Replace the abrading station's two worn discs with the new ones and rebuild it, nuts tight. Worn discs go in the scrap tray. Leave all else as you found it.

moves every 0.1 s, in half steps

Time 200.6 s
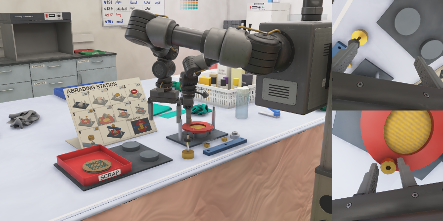C516 R527630665500600500497500400037e583538639 L498606593500600500407500537110e482509540

R502498499500374500500e499494506
R499498498500376500500e502500499
R500500500500376500500e500498500
R500500500500374500500e500498500
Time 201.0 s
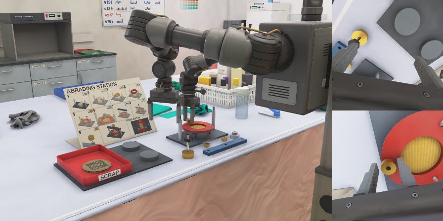C516 R527629665500600500567500425037e583536640 L498606593500600500407500537110e482509540

R502500499500374500500e501498502
R502500499500376500500e498498501
R500498500500376500500e499500498
R500498500500376500500e500502497
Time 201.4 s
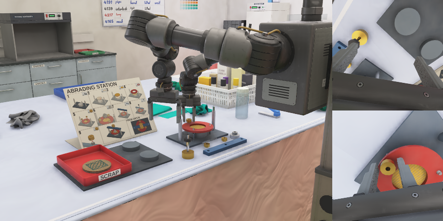C516 R527629665500600500600500504037e583536640 L498605593500600500407500537110e482509540

R500500500500376500500e500502497
R500500500500374500500e499498498
R500500500500374500500e502498499
R500498500500374500500e499500498
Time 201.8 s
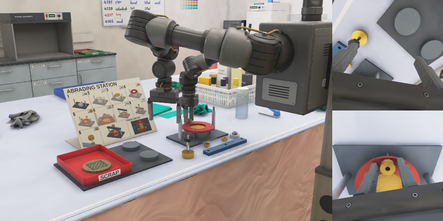C516 R527629665500600500553500585037e583536639 L498606593500600500407500537110e482509540

R501500502500374500500e500500500
R500500500500374500500e500498500
R501500502500376500500e501500502
R500498500498374501500e501502502
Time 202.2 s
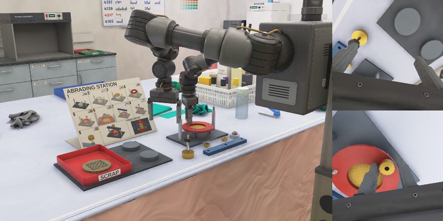C516 R527629665500600500469500595037e583536639 L498606593500600500407500537110e482509540

R500500500498374501500e502502503
R500500500500374500500e500500500
R502500499500384500500e501498502
R500498500500424500500
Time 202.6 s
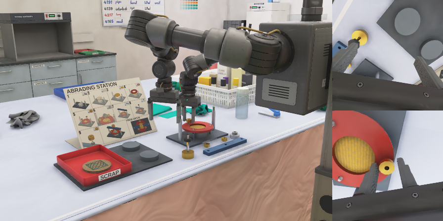C516 R527629665500600500413500549037e583536640 L498606593500600500407500537110e482509540

R500500500500468500500
hold
R502500499
hold
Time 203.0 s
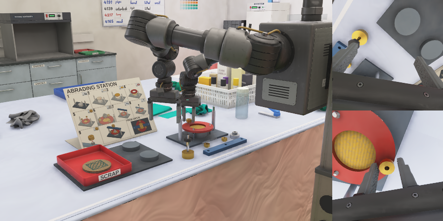C516 R527629665500600500407500536037e583535640 L498606593500600500407500537110e482509540

hold
hold
R502498499500500500477
hold
hold
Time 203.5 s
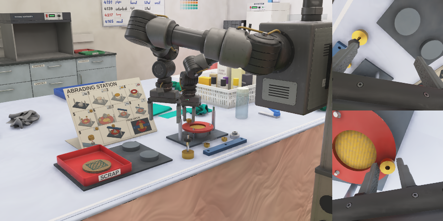C516 R528629665500600500407500536034e583535640 L498606593500600500407500537110e482509540

R502500499
hold
hold
R502500499500508500500
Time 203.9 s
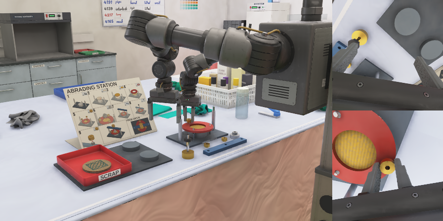C516 R528629665500600500407500536027e583535641 L498606593500600500407500537110e482509540

R502500499500548500500
R502500499500594500500
R500500500500622500500e494536475
R502500499500624500500
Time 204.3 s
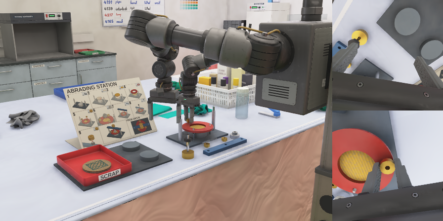C516 R528629665500600500438500578027e582539638 L498606593500600500407500537110e482509540

R502500499501624502500e495522484
R500500500500626500500e498506494
R500500500500624500500e501498502
R501500502500624500500e501500502
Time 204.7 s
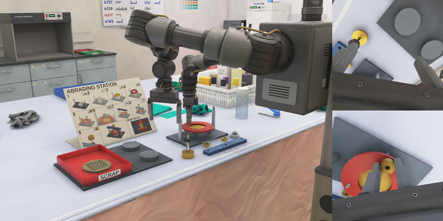C516 R528629664500600500530500595027e582541636 L498606593500600500407500537110e482509541

R501500502500626500500e500502500
R501500502500626500500e499502498
R501500502500626500500e499502498
R501500502500626500500e502498503
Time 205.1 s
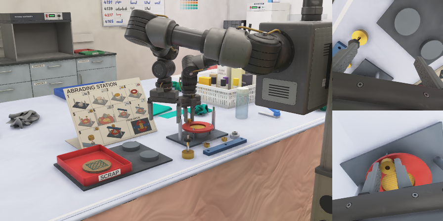C516 R528629664500600500588500548027e582542636 L498605593500600500407500537110e482509540

R501500502500626500500e500498503
R501500502500624500500e500500500
R501500502500624500500e499502498
R503500500500626500500e500502500
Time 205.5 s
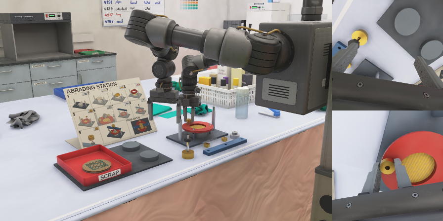C516 R527629664500600500593500464027e582542636 L498606593500600500407500537110e482509540

R503500500500626500500e500500503
R503500500499624498500e502496503
R503500500499628498500e502496503
R503500500500626500500e501500502
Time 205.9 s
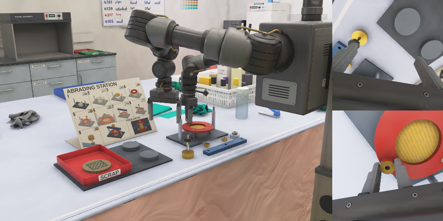C516 R527629664500600500521500402027e582541636 L498606593500600500407500537110e482509541

R503500500500626500500e500502500
R503500500499624498500e499500498
R503500500499624498500e499500498
R503500500500618500500e499506496
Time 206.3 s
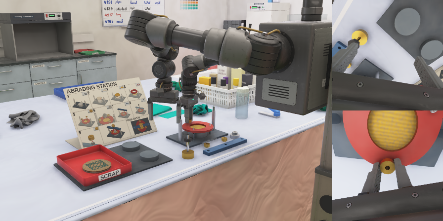C516 R527629665500600500439500421027e582542636 L498606593500600500407500537110e482509541

R503500500500578500500
R503500500500532500510
hold
hold
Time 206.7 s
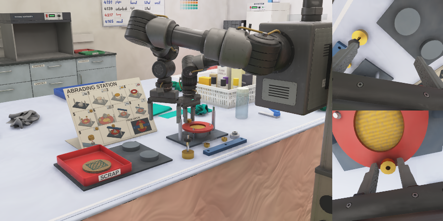C516 R528629665500600500422500438037e581543635 L498605593500600500407500537110e482509540

hold
R500500500500492500500
R500500500500452500500
R500500500500406500500
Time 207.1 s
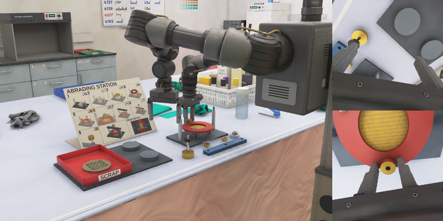C516 R528630665500600500429500429037e582542636 L498606593500600500407500537110e482509540

R500500500500380500500
R502500499500374500500
R502498499500376500500e504482512
R502498499500376500500
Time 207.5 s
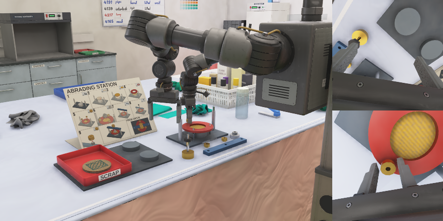C516 R528629664500600500518500402037e583536640 L498605593500600500407500537110e482509540

R499500498500374500500e499500498
R501500502500376500500e497502500
R500502500499376498500e500506493
R501500502500376500500e497502500
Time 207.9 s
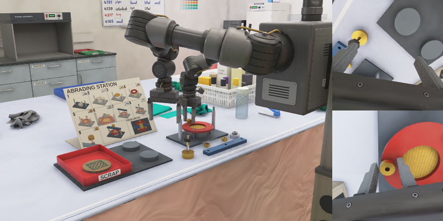C516 R528630665500600500587500451037e583536640 L498606593500600500407500537110e482509540

R499498498500374500500e500500497
R500498500500376500500e502498499
R500500500500374500500e499500498
R500500500500376500500e502502499
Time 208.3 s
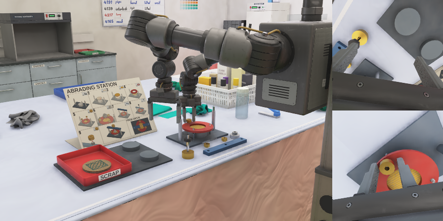C516 R528629665500600500597500524037e583536640 L498606593500600500407500537110e482509540

R500500500500374500500e502502499
R500500500500374500500e500498500
R500500500500374500500e503498500
R500500500500374500500e503498500
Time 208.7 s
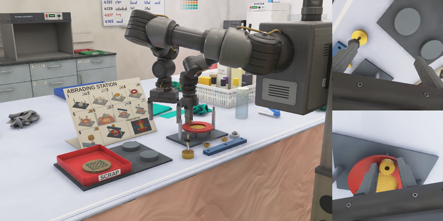C516 R528630665500600500533500594037e583536640 L498606593500600500407500537110e482509540

R502500499500376500500e501502502
R500498500500376500500e501498502
R500500500500374500500e501500502
R500500500500374500500e501500502
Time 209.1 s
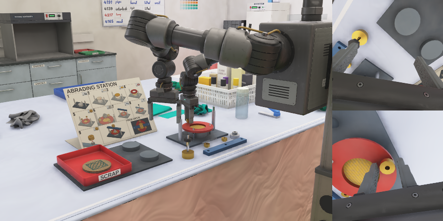C516 R528629665500600501450499587037e583536640 L498606593500600500407500537110e482509540

R502500499500374500500e502502503
R502500499499382498500
R501500502499424498500
Re499496498
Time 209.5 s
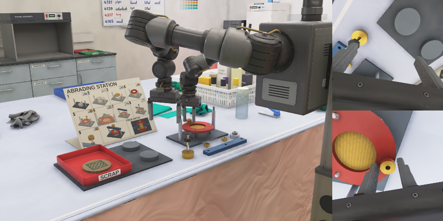C516 R528630665500600500408500539037e583535640 L498606593500600500407500537110e482509540

R500498500498494501500
hold
hold
hold
R502500499500502500478
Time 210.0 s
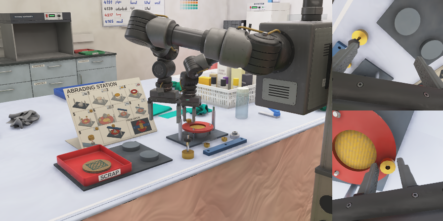C516 R528629665500600500407500536037e584535641 L498606593500600500407500537110e482509540

hold
R500500500
hold
hold
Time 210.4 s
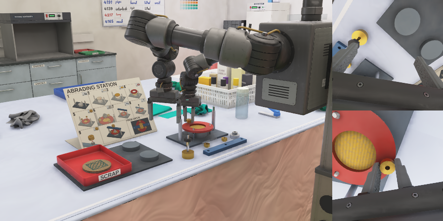C516 R528629665500600500407500537027e584535641 L498606593500600500407500537110e482509540

hold
R502500499502526499500
R502500499502572499500e495524486
R502500499500608500500
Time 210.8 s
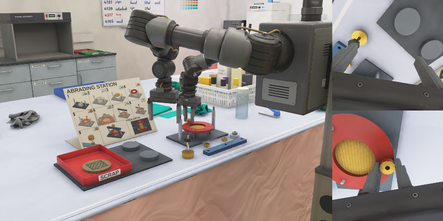C516 R528629665500600500416500555027e583537640 L498606593500600500407500537110e482509540

R502500499500624500500
R502500499500626500500e491526474
R502500499500626500500e494514485
R500500500500624500500e498502497
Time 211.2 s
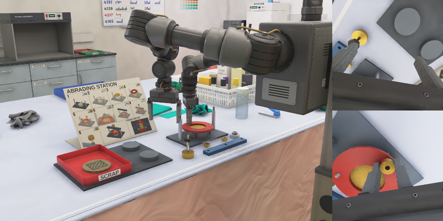C516 R528630664500600500488500599027e582542636 L498605593500600500407500537110e482509541

R500500500500624500500e498498501
R501500502500624500500e500500500
R501500502500624500500e499502498
R501500502500624500500e501500502
